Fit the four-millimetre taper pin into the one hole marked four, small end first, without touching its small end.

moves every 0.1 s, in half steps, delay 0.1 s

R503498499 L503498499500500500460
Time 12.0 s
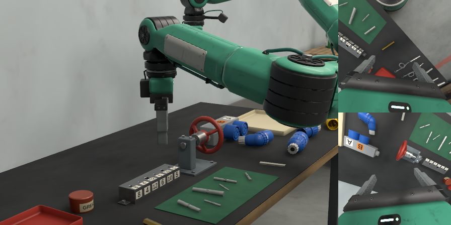C513 R519566681500600500498500400110e606497713 L494582531500600500499500400110e550543459

L509502509500500500460
L515508526500500500460
L525518550501504498476
L535526571499506497500
L544534587499512493500
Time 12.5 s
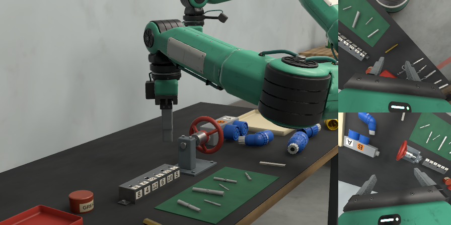C513 R519566681500600500498500400110e606497713 L499585542501600499497499400060e547544464

L550538597499520488500
L554540602500526487500
L554542602499530486500
L554544602497532485500
L555546600496534482500
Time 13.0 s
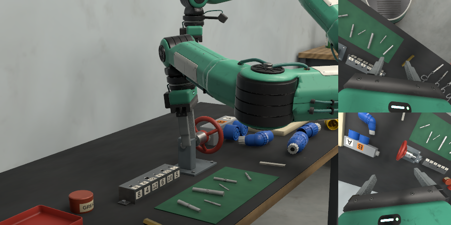C513 R519566681500600500498500400110e606497713 L511595566512599496476499403060e541549480

L555546597494538481500e480524609
L553548596492540482500e486500615
L552550594490542481500e493496623
L549550587488546480500e501500634
L544550578485548481500e512502631
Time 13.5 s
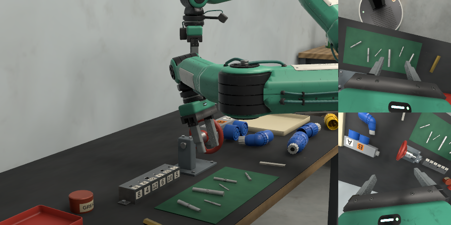C513 R519566681500600500498500400110e606497713 L526610594527594479439500421060e536552517

L538548568484548483500e521510627
L531544553484544487500
L523540537483540489500
L516534525487534491500
L513532518489528494500
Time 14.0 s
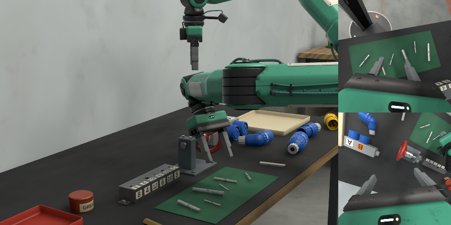C513 R519566682500600500498500400110e606497713 L533622608526585455413500450060e543557544

L507532513493518496500
L505530507496508500500
L504520502
L503508499500502500500
hold
